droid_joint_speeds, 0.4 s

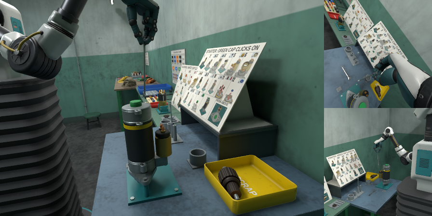R joints 49 32 98 52 -110 -13, 538 -350 409, 1 0 -100, 87 50 0, 0, tips 16 39 124, 24 57 125, 6 53 124, -10 42 56, -22 41 51. Torso joints 445. Base. Camera 461 -973 361, 18 95 -25, 98 -20 -7

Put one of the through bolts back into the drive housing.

[-0.26, 0.55, 0.24, 0.56, 0.21, 0.18, 1.00, 0.000, 0.000, 0.000, 0.000, 0.000, 0.000, 0.000, 0.000, 0.000, 0.000, 0.000, 0.000, 0.000, 0.000, 0.000, 0.000, 0.000, 0.000, 0.000]
